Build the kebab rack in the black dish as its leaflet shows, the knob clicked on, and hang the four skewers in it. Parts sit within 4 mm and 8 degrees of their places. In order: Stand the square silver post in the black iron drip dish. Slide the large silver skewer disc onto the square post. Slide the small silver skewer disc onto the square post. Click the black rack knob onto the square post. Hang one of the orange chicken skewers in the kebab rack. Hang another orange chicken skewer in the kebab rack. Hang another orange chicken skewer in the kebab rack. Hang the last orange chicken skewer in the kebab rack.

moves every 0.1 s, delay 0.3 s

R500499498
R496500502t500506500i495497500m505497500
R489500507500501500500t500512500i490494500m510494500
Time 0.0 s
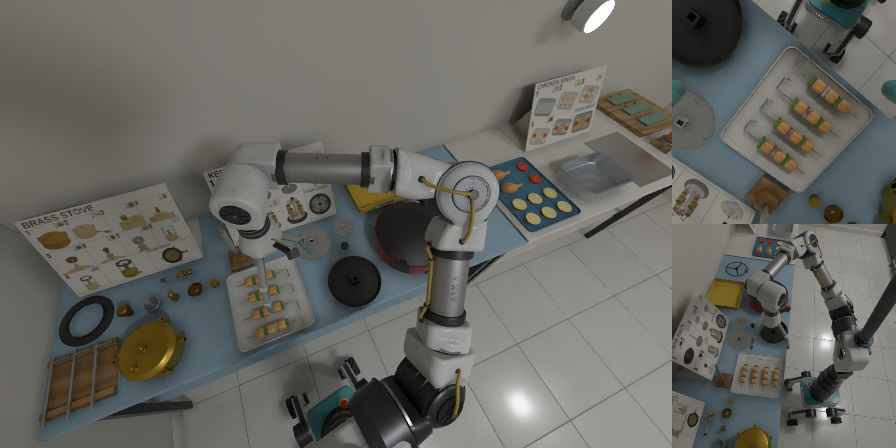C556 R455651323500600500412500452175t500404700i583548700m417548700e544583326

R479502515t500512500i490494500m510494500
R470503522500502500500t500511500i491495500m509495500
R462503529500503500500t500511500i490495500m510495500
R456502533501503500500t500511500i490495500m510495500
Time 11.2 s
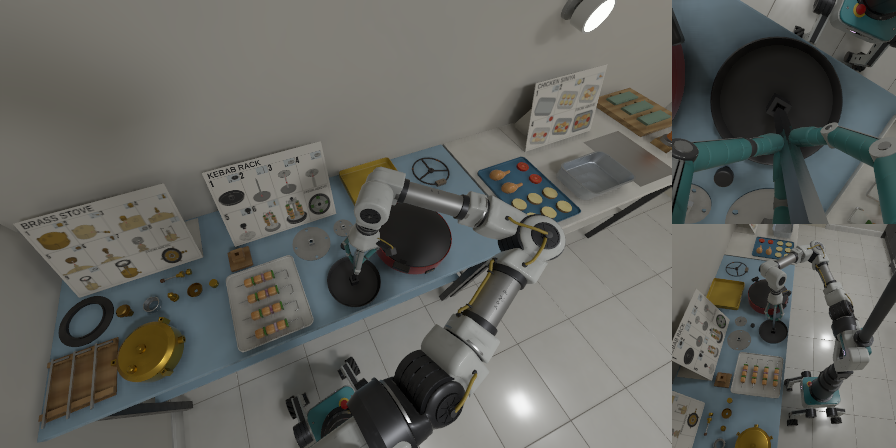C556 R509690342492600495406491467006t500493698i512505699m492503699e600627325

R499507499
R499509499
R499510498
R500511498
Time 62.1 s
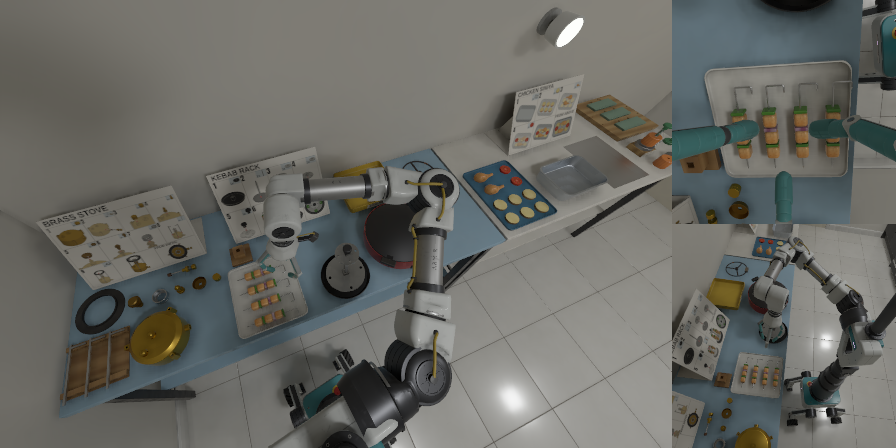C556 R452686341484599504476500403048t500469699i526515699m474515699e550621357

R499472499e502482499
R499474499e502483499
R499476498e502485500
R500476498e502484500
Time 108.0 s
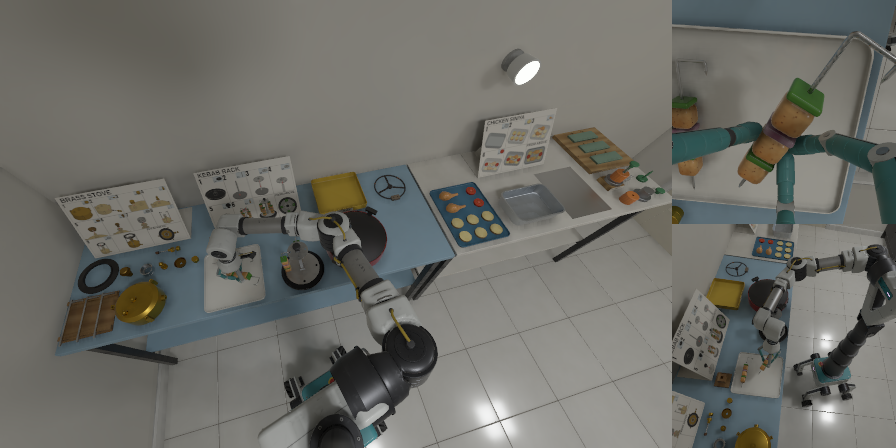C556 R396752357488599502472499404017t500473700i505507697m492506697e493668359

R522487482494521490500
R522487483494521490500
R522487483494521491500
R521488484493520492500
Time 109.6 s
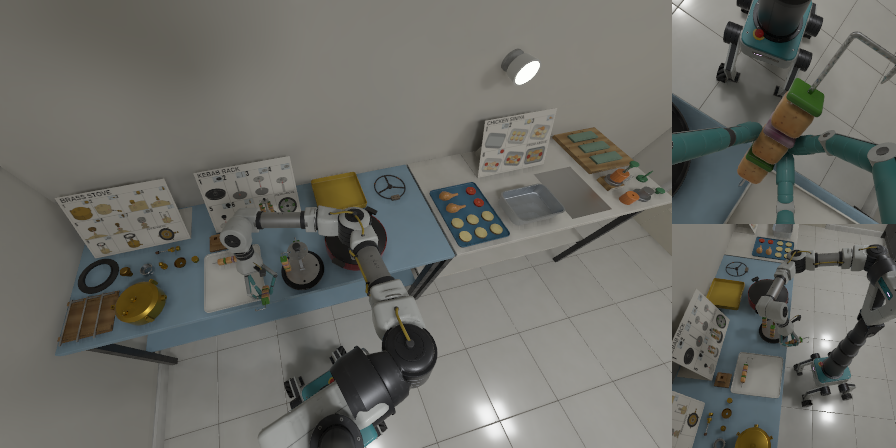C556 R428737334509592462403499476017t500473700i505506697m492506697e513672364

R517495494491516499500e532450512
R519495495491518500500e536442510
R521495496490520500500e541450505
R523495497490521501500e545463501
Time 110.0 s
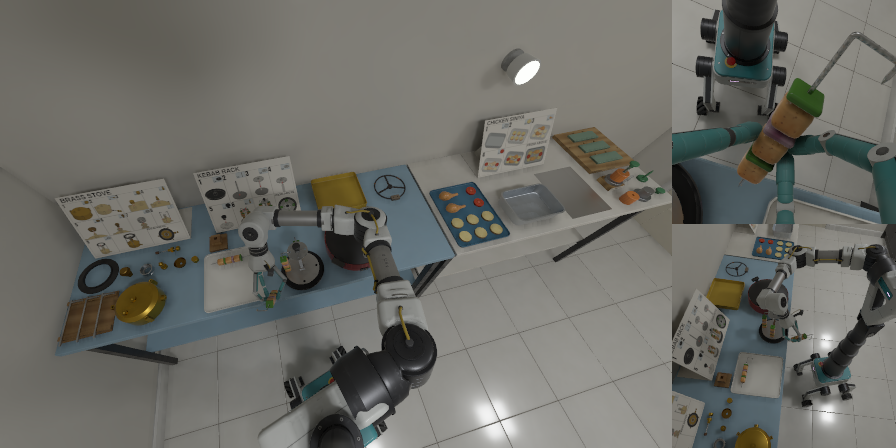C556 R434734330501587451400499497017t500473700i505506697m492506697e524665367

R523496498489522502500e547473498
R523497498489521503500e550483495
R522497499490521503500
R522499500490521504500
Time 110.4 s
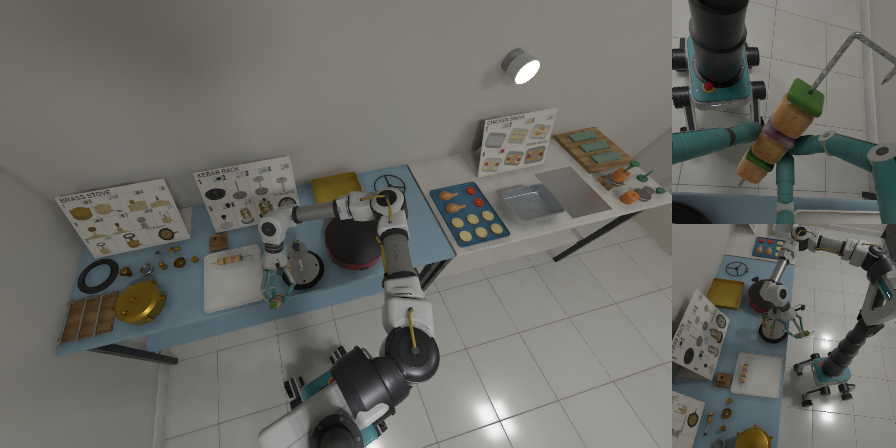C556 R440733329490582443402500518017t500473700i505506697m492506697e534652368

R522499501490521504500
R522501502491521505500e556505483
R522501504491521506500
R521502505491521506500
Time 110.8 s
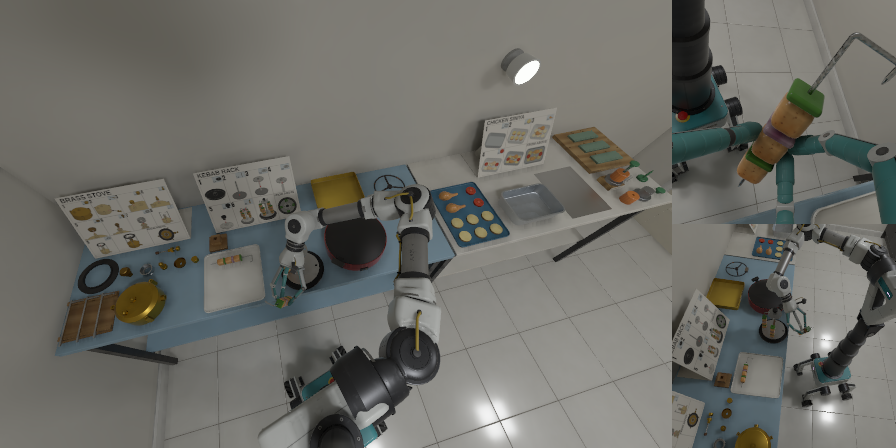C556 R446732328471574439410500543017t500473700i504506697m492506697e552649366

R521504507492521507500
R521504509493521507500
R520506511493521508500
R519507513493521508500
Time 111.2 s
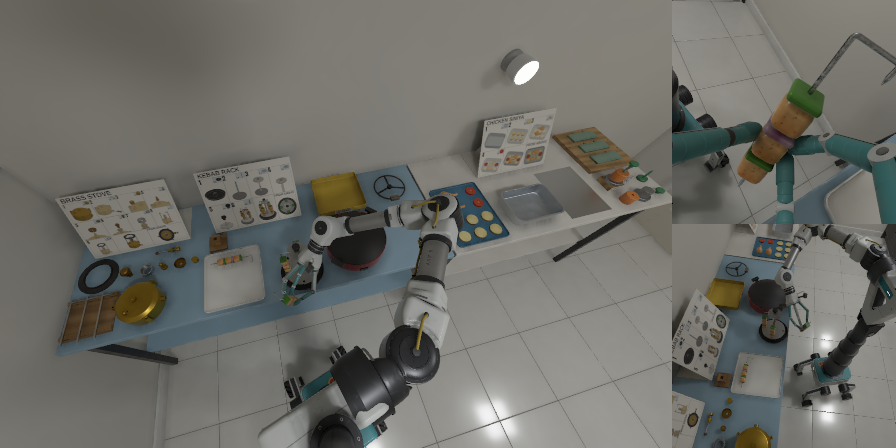C556 R452732330450564441424500565017t500473700i504506697m492506697e570652359

R519509515494521509500
R518509518495521509500
R517511520495520509500
R513513523496519509500
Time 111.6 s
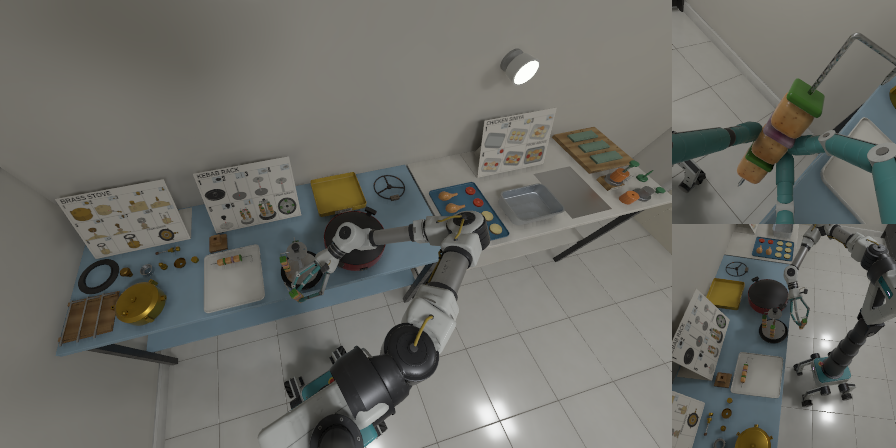C556 R459734336429552453445500584017t500473700i504506697m492506697e590659345

R508515525497517507500
R499515525498511505500
R493513524499506502500
R488511521
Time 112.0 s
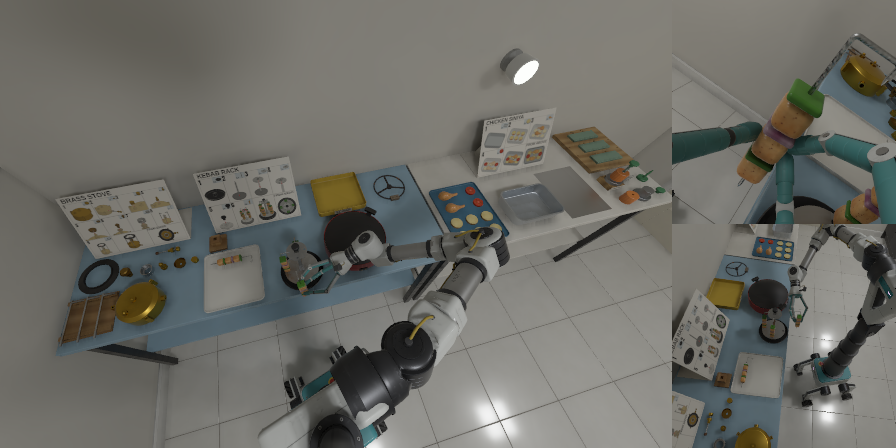C556 R463738345414541469466500594017t500473700i504506697m492506697e598663337

R489508517
R493504509
hold
hold
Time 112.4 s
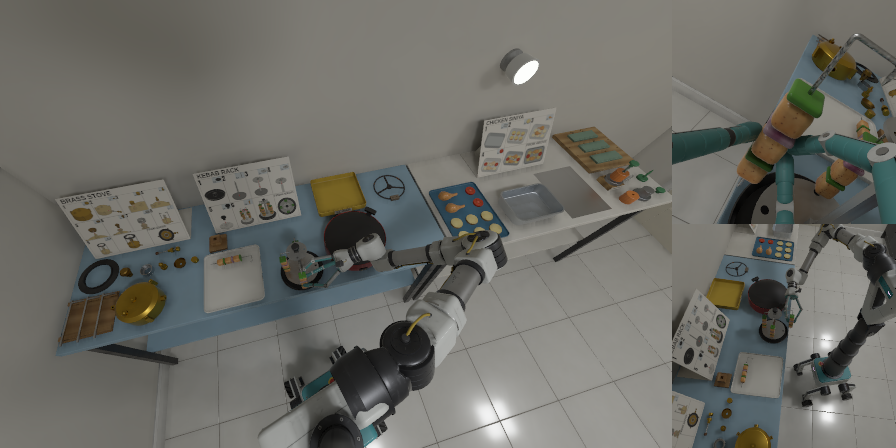C556 R461743354411538475473501596017t500473700i504506697m492506697e594666340

hold
R499500502501501500500
R498501506
R498501510502501500500
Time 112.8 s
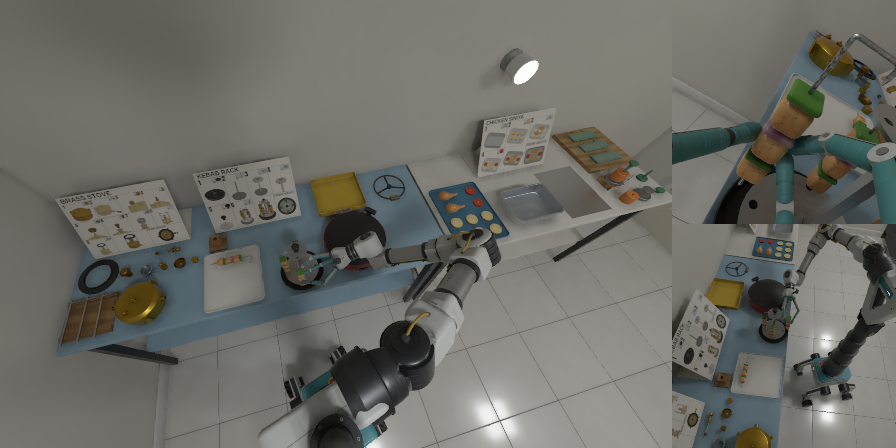C556 R460743356411538475473501596017t500473700i504506697m492506697e593667341

R497501510
R498501509502500500500
R498501507
R499501504501500500500
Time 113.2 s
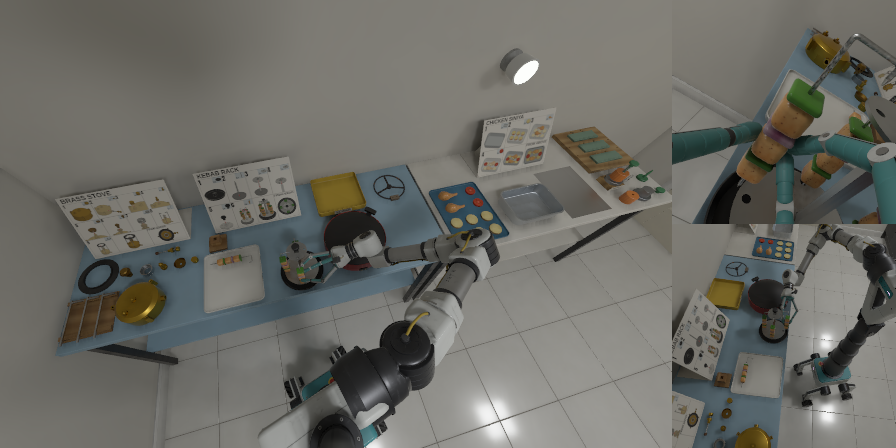C556 R460744358411538477474499597017t500473700i504506697m492506697e593667341

R499502501
R500504499
R500506499
R500507499
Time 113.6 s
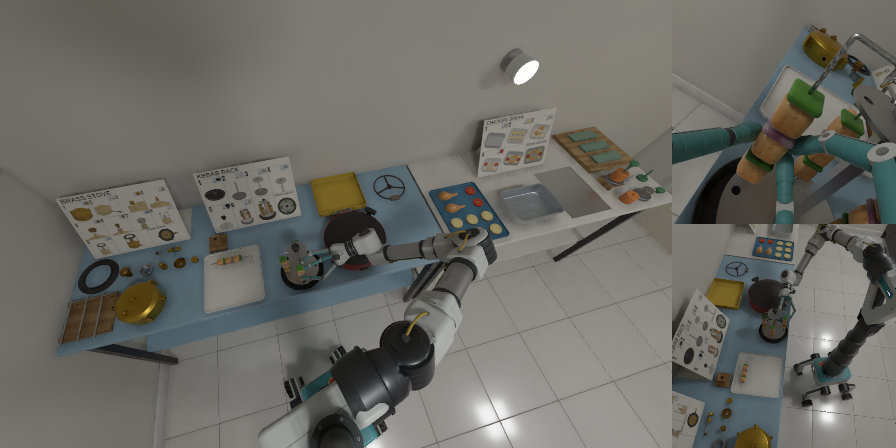C556 R459745361411539477474498597017t500473700i504506697m492506697e591668342

R499508499
R499508499502500500500
R499508499503500500500
R499506499503500501500
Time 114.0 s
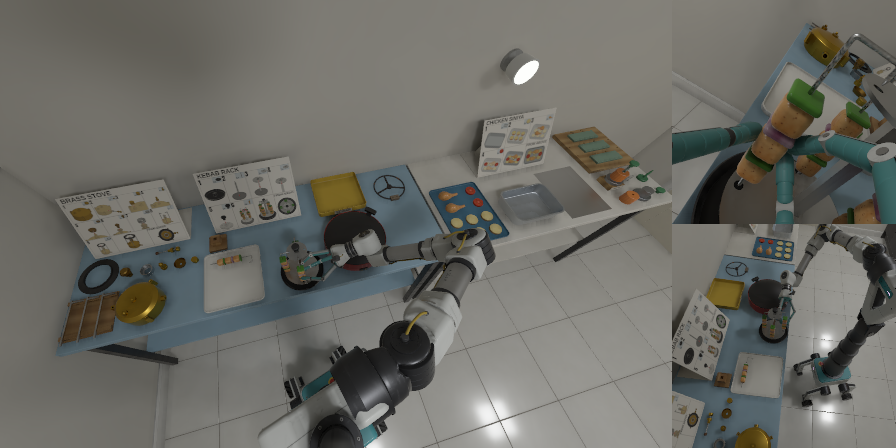C556 R459748361411539477474498597017t500473700i504506697m492506697e591669342

R499504499503500501500
R500502499
hold
hold
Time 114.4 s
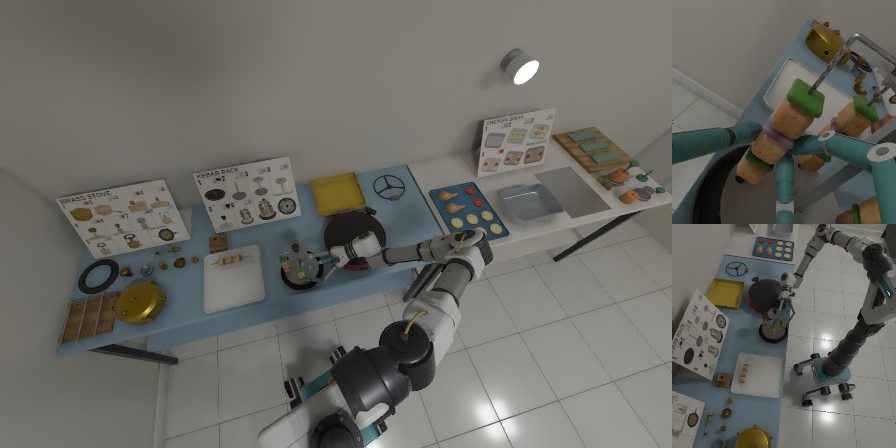C556 R459751361410539478474495596017t500473700i504506697m492506697e590671343

Rt500518495i501489498m501493498
R499499499t500506499i500496500m500497500
Rt500499500i501500500m499500500
Rt500499500i502500500m499500500
Rt500499500i503501500m498501500
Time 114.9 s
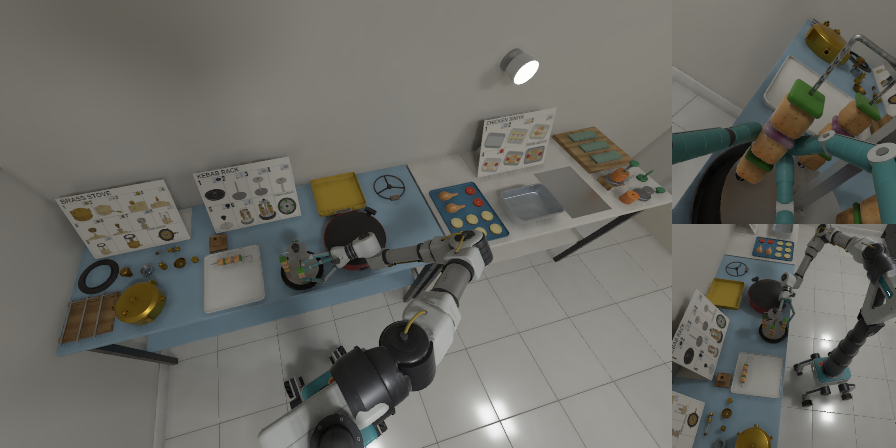C556 R459751362410539479474494596018t500473700i504507697m491506697e590671342

R500498499t500499500i503501500m497501500
Rt500495500i508503501m492504501
Rt500489499i519508501m484508501
Rt500491500i519508502m485508502
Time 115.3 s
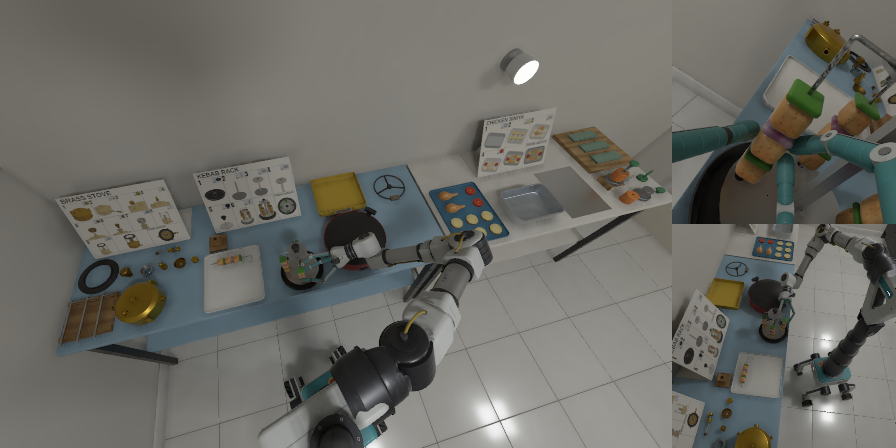C556 R459751362410539479474494596022t500470700i506508697m490507697e590671343

Rt500497499i514506501
Rt500503500i506502501m495502501
Rt500505500
R505497499t500505500
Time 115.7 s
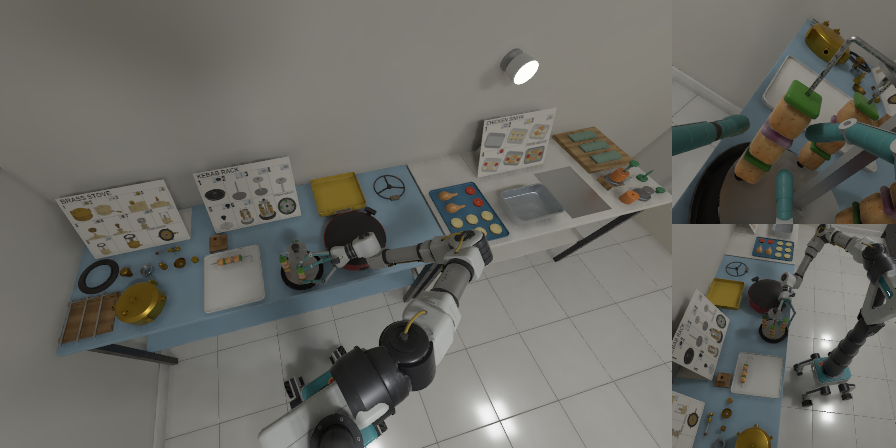C556 R459751362410539479474494596054t500460700i526516699m474516699e590671342

R512494499i501500500
R521489502
R528486503
R532483500
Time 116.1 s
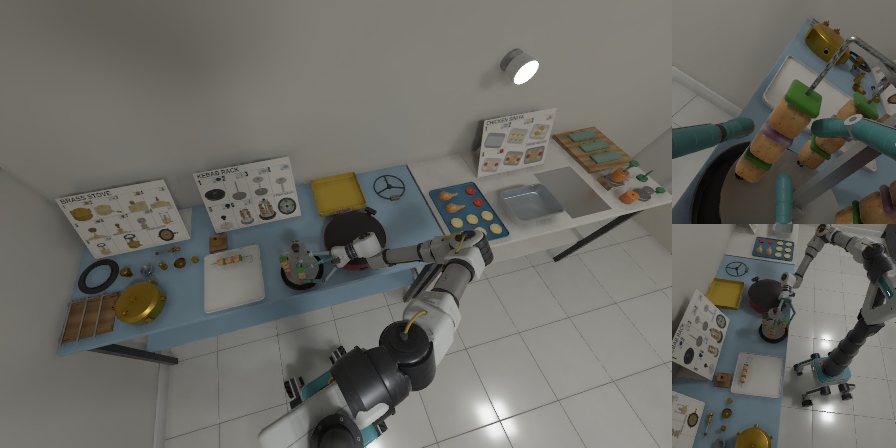C556 R460751362410539479474494596053t500466699i528517700m472516700e590671342

R531481492
R526479477
R518476465501498499500
R510475461502492496500
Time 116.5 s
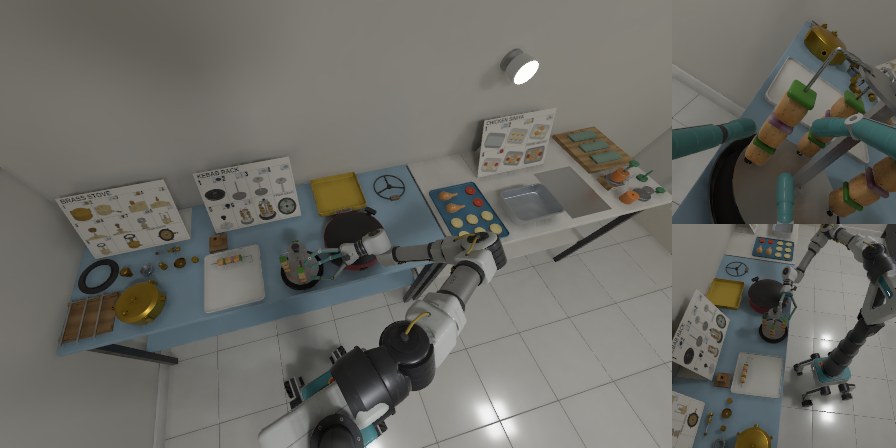C556 R470746363410539479474494596053t500467699i528517700m473517700e596666338

R505474464503486492500
R502476469504481490500
R499477473504479489500
R496478475505479488500
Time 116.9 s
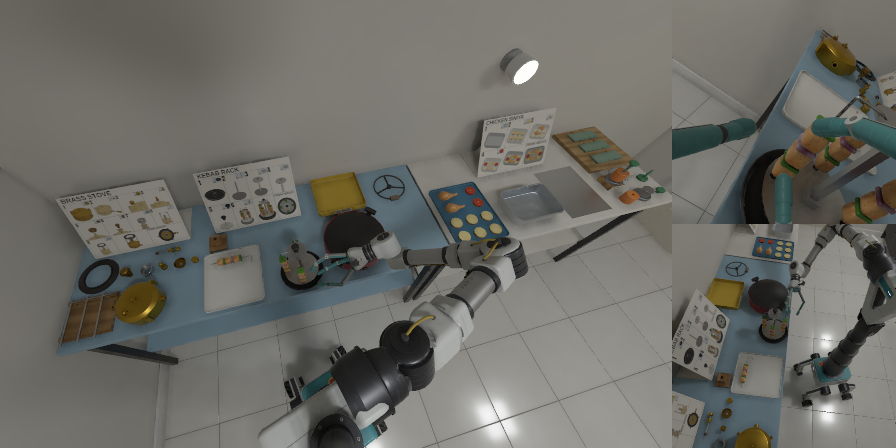C556 R476737350414543473467493594053t500467699i528517700m472516700e604659330

R493479477506480489500
R492482481506483491500
R492486486505486493500
R492488488504488494500e485493517
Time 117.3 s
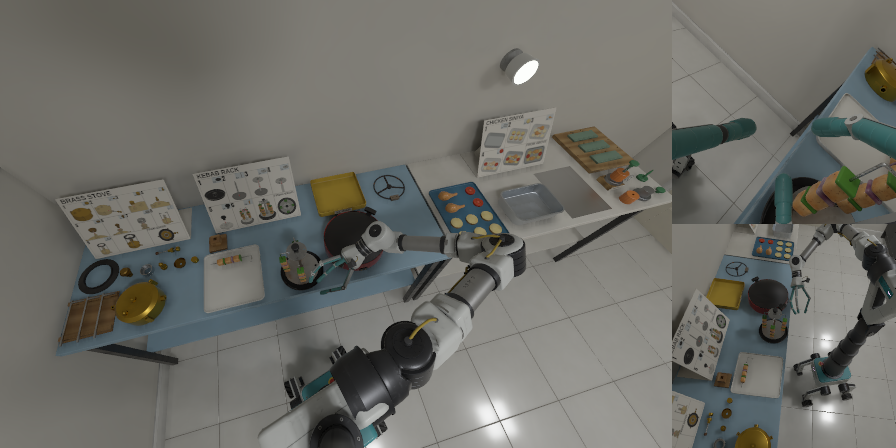C556 R476730340429556458445493583053t500467699i528517700m472516700e602658333

R492489489503489495500e484483519
R489487488504488495500
R486485487506485494500
R484484486508483493500e462455529
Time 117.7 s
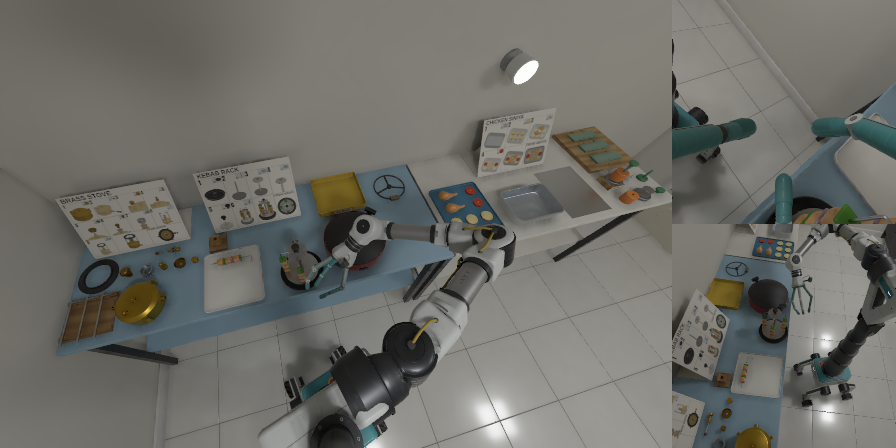C556 R474726335441563450432494573053t500467699i528517700m472516700e596655340

R482483486510481492500e453448530
R480483487511481492500e452450526
R479484487511480493500e451459522
R480485488511480494500
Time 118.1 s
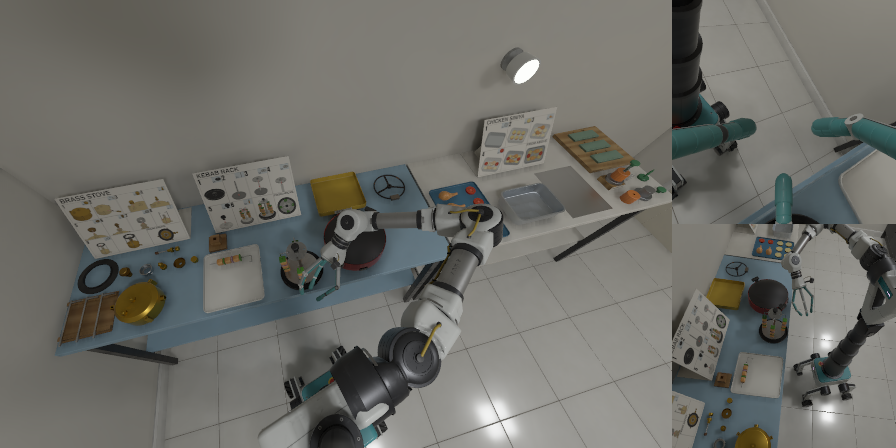C556 R470722331454570446421494561053t500467699i528517700m472516700e588646347

R480486489511480495500
R482487489511480496500
R484489489511481496500
R486491491509484497500
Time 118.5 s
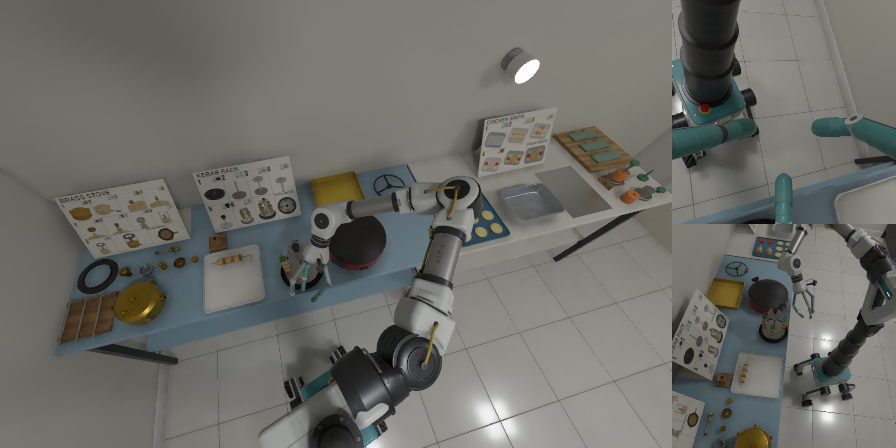C556 R464717327475582448407495536053t500467699i528517700m472516700e565627358

R489493494507488498500
R494495496505492499500
R497497497
hold
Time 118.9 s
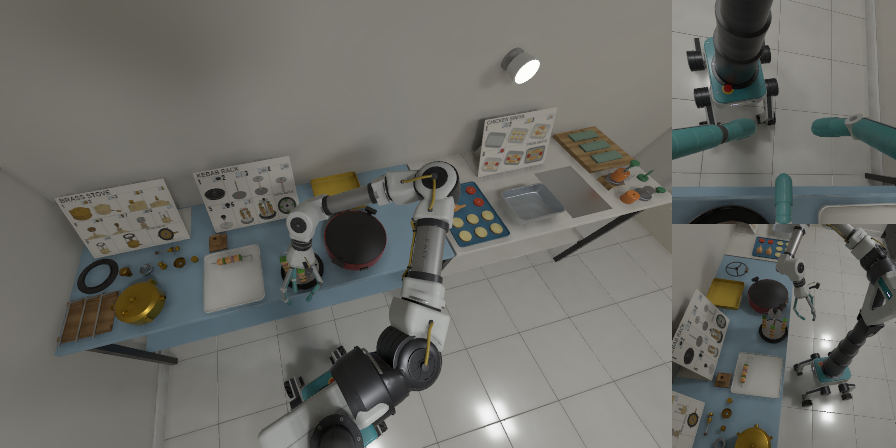C556 R461714325489588454401496516053t500467699i528517700m472516700e552619360

hold
hold
B503500503
B512502514
B524504528
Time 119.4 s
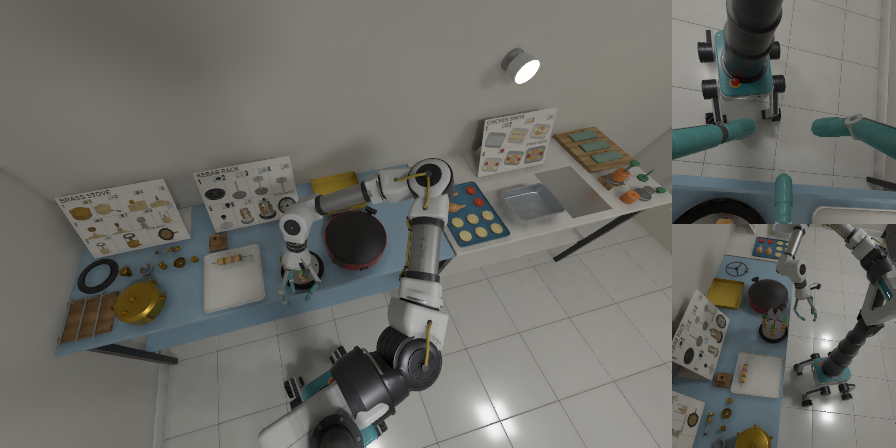C556 R460714325491589456401496513053t500467699i528517700m472516700e550618360

B536506542
B547507554
B555509563
B560510569
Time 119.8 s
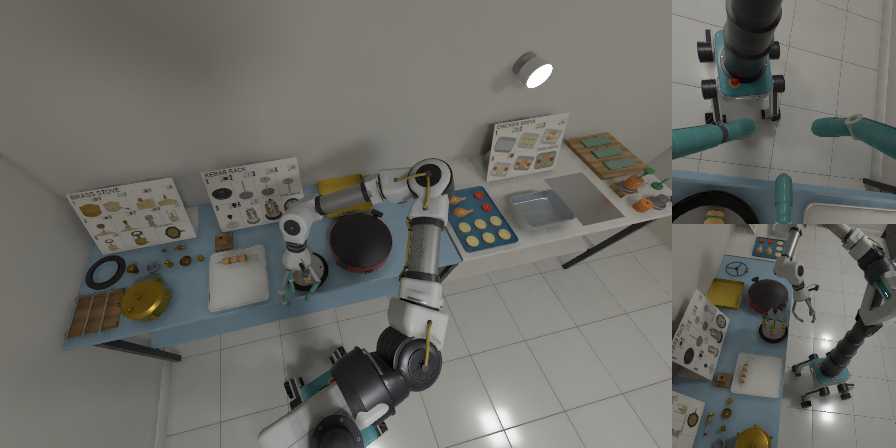C556 R459714325490589456401496513053t500467699i528517700m472516700e544618364

B562511572
B560511571
B556510566
B550509559
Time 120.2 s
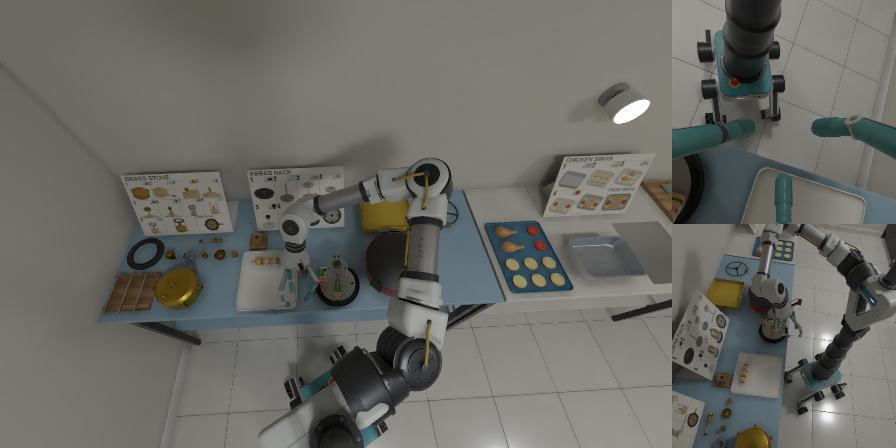C556 R459714324491589455401496513053t500467699i528517700m472516700e542618364

B542507548
B530504535
B517502521
hold
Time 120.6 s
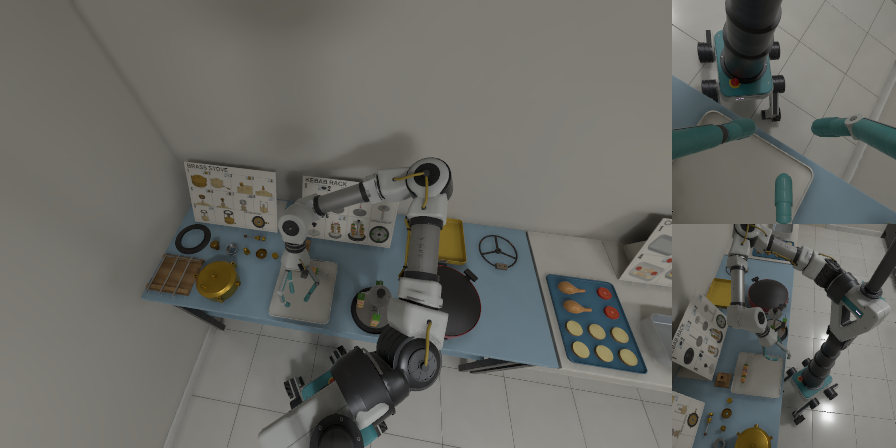C556 R460714324491589455401496512053t500467699i528517700m472516700e546618361

hold
hold
hold
hold
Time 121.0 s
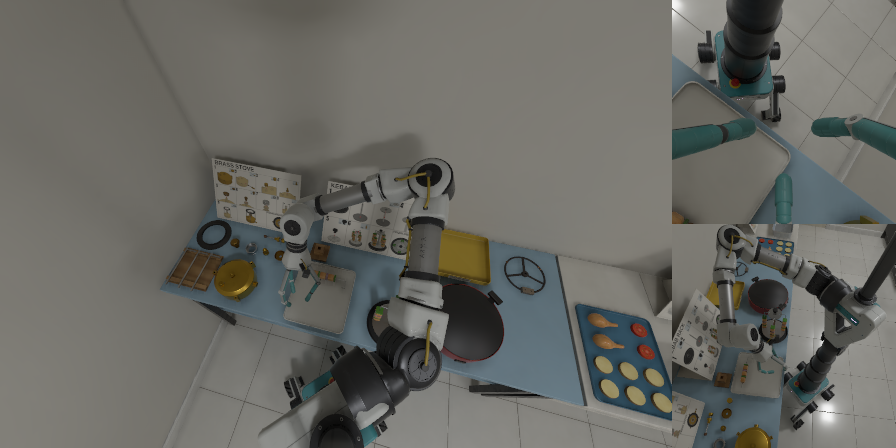C556 R461714324491589455401496513053t500467699i528517700m472516700e552618360

hold
hold
hold
hold
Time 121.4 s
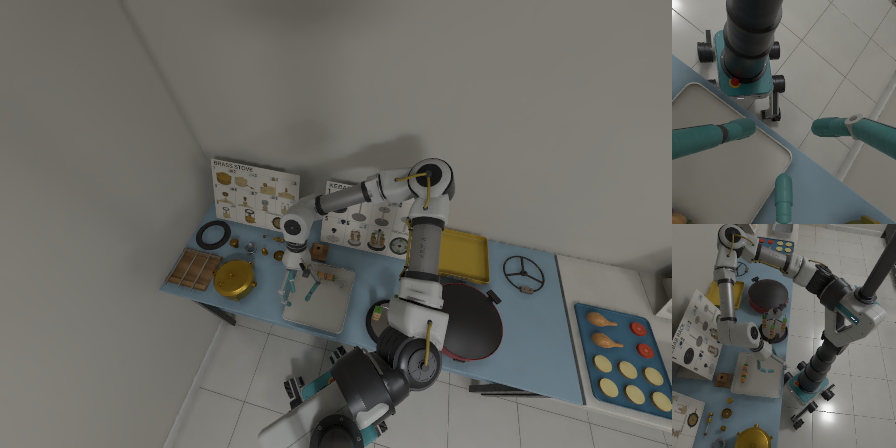C556 R460714325491589455401496513053t500467699i528517700m472516700e550618360

R501502501502497500500
R503506504504494500500
R505511508507489500500
R507515511509486499500
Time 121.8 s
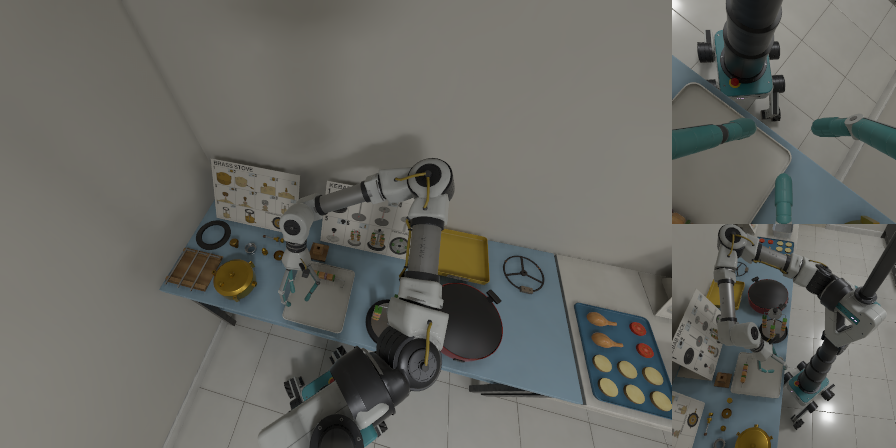C556 R460714325491589456401496512053t500467699i528517700m472516700e550618360

R508518513510483500500
R509520514511481500500
R510521515512480501500
R511521515513480502500e499506502
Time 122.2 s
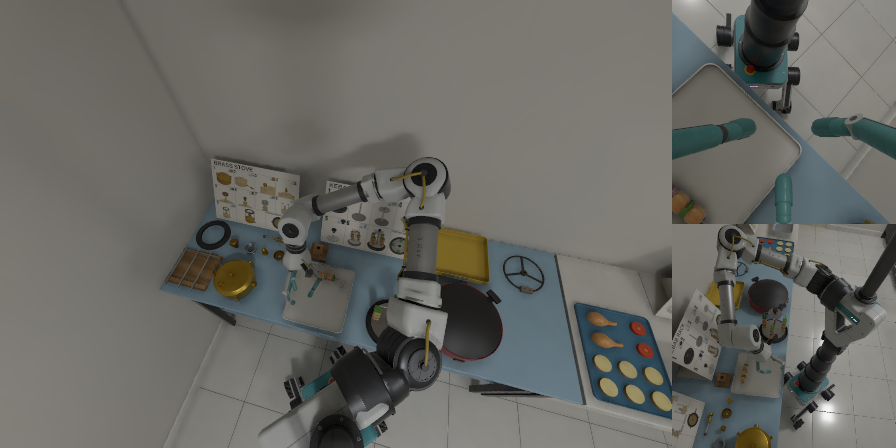C556 R463719329498593463400496496053t500467699i528517700m472516700e546617361

R511521515513480503500e504512503
R512521515512480504500e511519504
R512521515512480504500e514521504
R512522515511480505500e520527504
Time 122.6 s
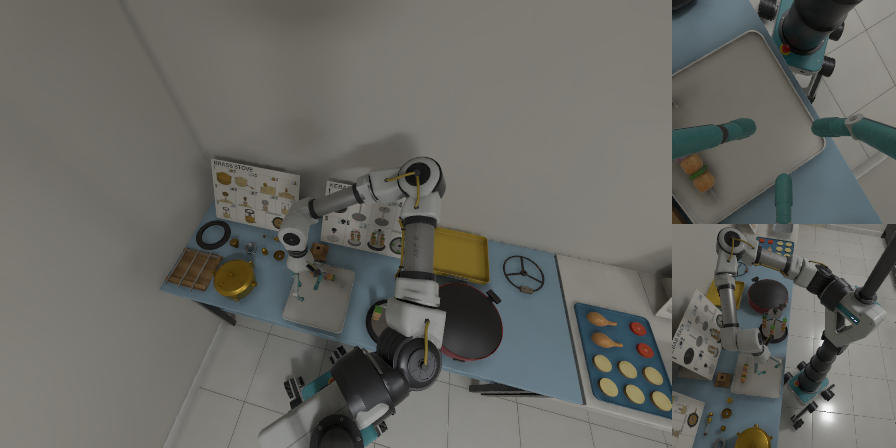C556 R467726335503597476403496474053t500467699i528517700m472516700e545618361

R512522515511480505500e523526503
R512522516511480506500e524522500
R512521516511480507500e530525498
R513522516510480507500e533527496
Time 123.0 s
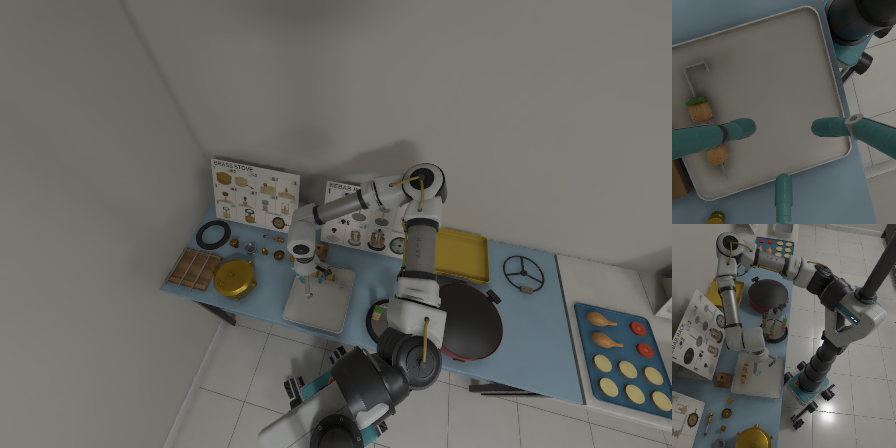C556 R471735342502599490413496451053t500467699i528517700m472516700e549625363

R513522516509481508500e536524493
R514522516509481508500e539524490
R513522516508480509500e544528486
R514522516508480510500e544525483
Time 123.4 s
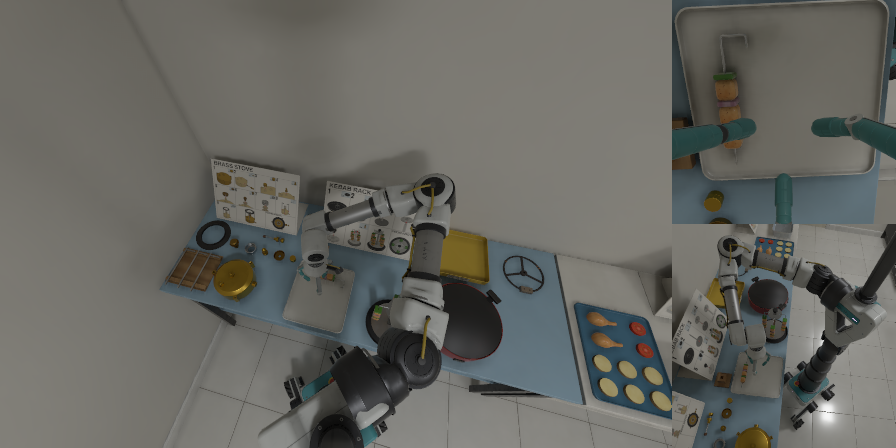C556 R476744350493600503430497429053t500467699i528517700m472516700e560636362

R514522518507480510500e543522481
R514521517507481511500e543522478
R513522516506482510500e543524476
R512520515505483510500
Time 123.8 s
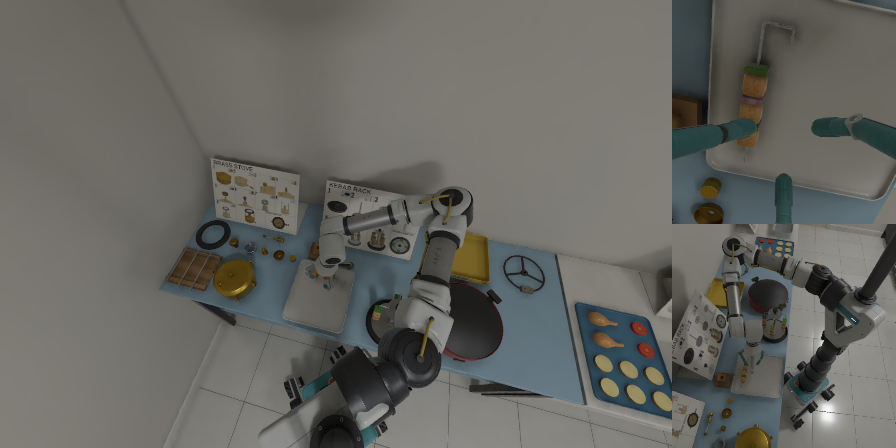C556 R480752356480598509449498414053t500467699i528517700m472516700e574643357

R510515513503486508500
R507510509503490506500
R503505505
R501502501
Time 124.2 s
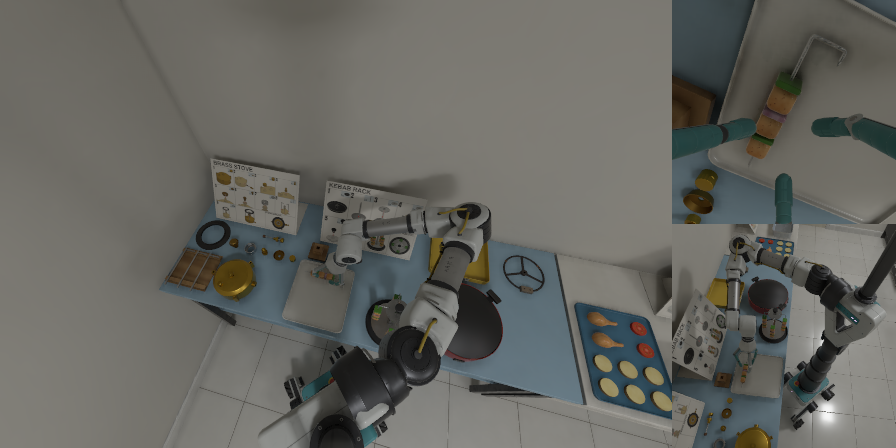C556 R483759362467594509469498405053t500467699i528517700m472516700e585650349

R500500499500499500500
hold
hold
hold
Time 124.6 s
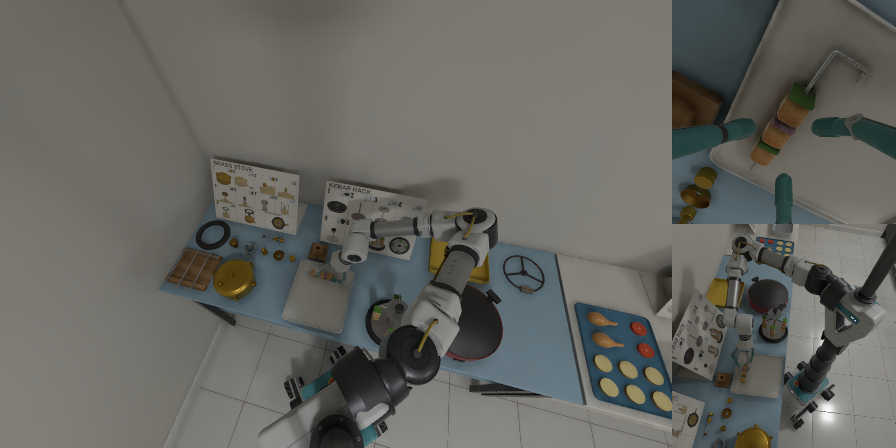C556 R484760364464593509473499404053t500467699i528517700m472516700e587651348

R491504499501500500500t500502500i498499500m502499500
R484510499t500504500i494497499m506497499
R480518500502500500500t500514497i482490495m518490495
R482523500t500503499i496498499m504498499
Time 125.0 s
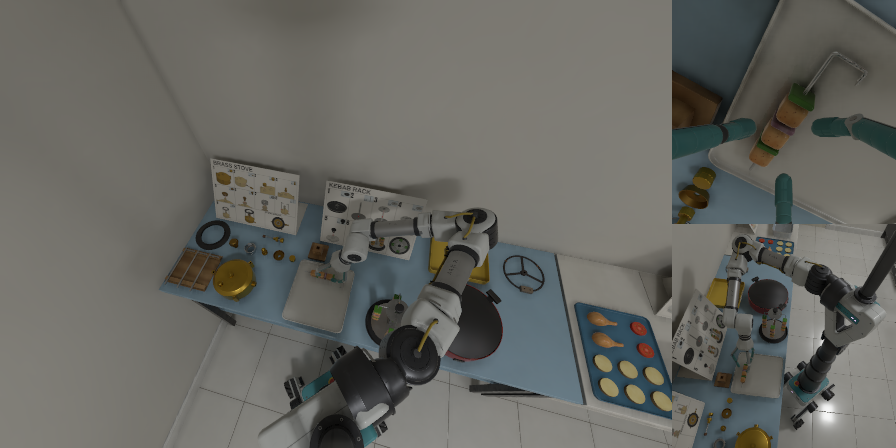C556 R483761364464593509474499403052t500467699i528517700m472516700e587651348

R489523499t500497501i505502501m495503501
R496519498i514507505
Ri521510508
R499513500i526513511
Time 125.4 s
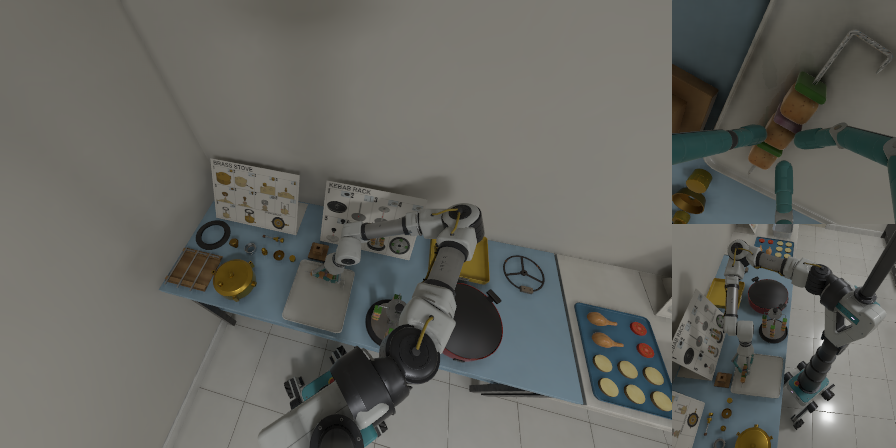C556 R478766364464593510474500403026t500475698i511508693m482510697e580653353

Ri531515513
Ri536517514
Ri539518514
R499511500i541519514
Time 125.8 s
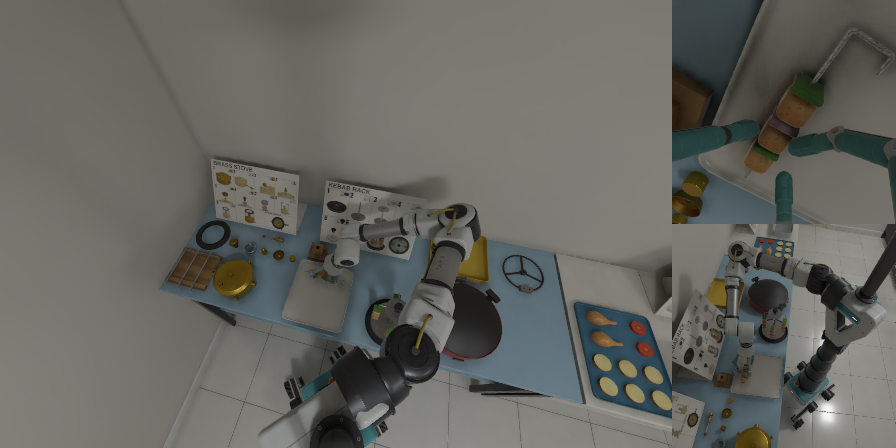C556 R477768365464593510474500403034t500470700i508506689m474515699e578654355

R499506500i541519513
R499500500i542520512
R500496499i543520511e504495498
R501494498i542519508
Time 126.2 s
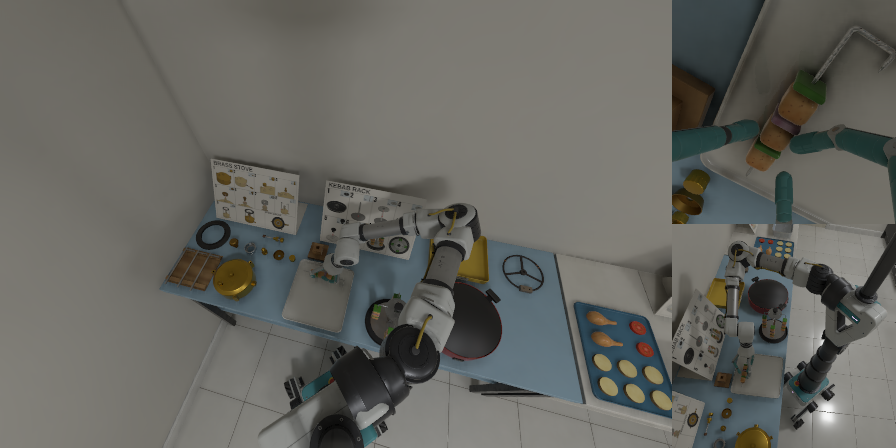C556 R477767366464593510474501403035t500469700i510507691m474515699e578654355

R500491499i511502500
R500489497i481491497
R500492497i476489497
Ri483493498
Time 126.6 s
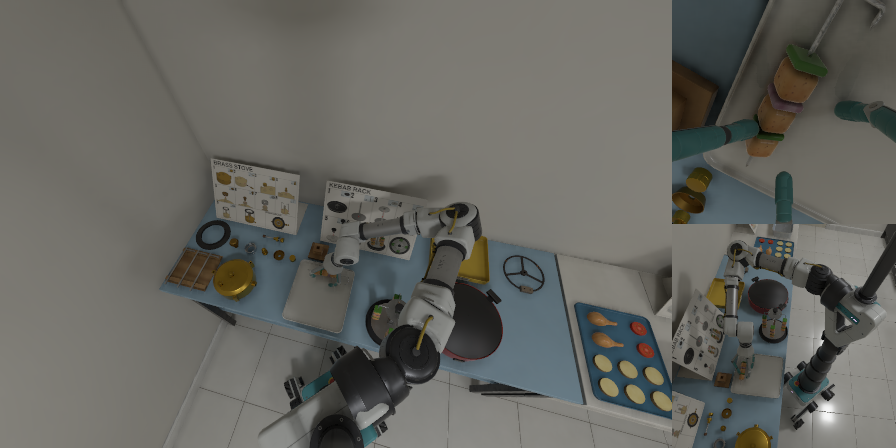C556 R477765364465593510474500403066t500469700i552526703m474515699e579652353

hold
hold
Ri499499500
R501498499
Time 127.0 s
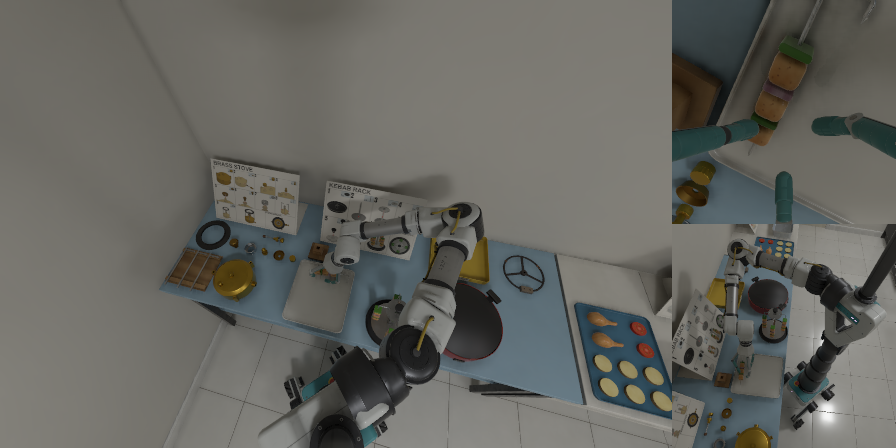C556 R477763364464593510474500403049t500469700i527516700m474515699e580652353

R505496500500499500500
R510494501500497500500
R518492502500494500500
R522492504500493501500
R522494506500493501500
R517497506500495501500
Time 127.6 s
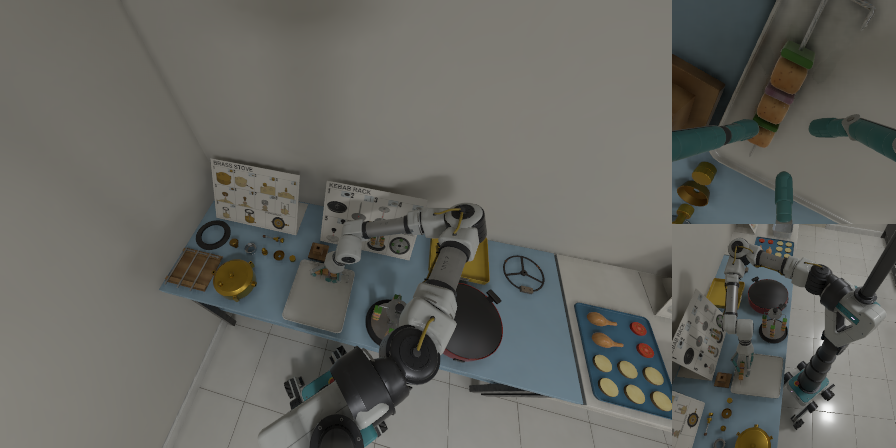C556 R480762365464593509476500403048t500469700i527515700m474515699e584652350

R510499504500497500500
hold
hold
hold
